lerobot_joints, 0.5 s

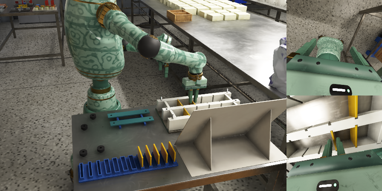R joints 66 71 -86 93 -125 80 91, 423 -448 873, 0 -1 -100, -100 0 0, 15. L joints 28 -6 -38 87 63 -139 93, 412 13 836, 0 0 -100, 0 -100 0, 110. Torso joints 377. Base. Camera -110 -1563 1545, 21 86 -47, 97 -24 1
{"right_j1.pos": 66.4, "right_j2.pos": 70.6, "right_j3.pos": -85.6, "right_j4.pos": 92.7, "right_j5.pos": -124.8, "right_j6.pos": 80.4, "right_j7.pos": 91.1, "right_grip.pos": 13, "left_j1.pos": 27.7, "left_j2.pos": -6.1, "left_j3.pos": -37.5, "left_j4.pos": 87.0, "left_j5.pos": 62.7, "left_j6.pos": -139.0, "left_j7.pos": 93.3, "left_grip.pos": 100, "t1.pos": 377.0, "forward.pos": 0.0, "left.pos": 0.0, "turn_left.pos": 0.0}

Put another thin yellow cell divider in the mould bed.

{"right_j1.pos": 65.9, "right_j2.pos": 86.6, "right_j3.pos": -84.2, "right_j4.pos": 101.5, "right_j5.pos": -119.7, "right_j6.pos": 79.8, "right_j7.pos": 83.3, "right_grip.pos": 13, "left_j1.pos": 27.7, "left_j2.pos": -6.1, "left_j3.pos": -37.5, "left_j4.pos": 87.0, "left_j5.pos": 62.7, "left_j6.pos": -139.0, "left_j7.pos": 93.3, "left_grip.pos": 100, "t1.pos": 377.0, "forward.pos": 0.0, "left.pos": 0.0, "turn_left.pos": 0.0}
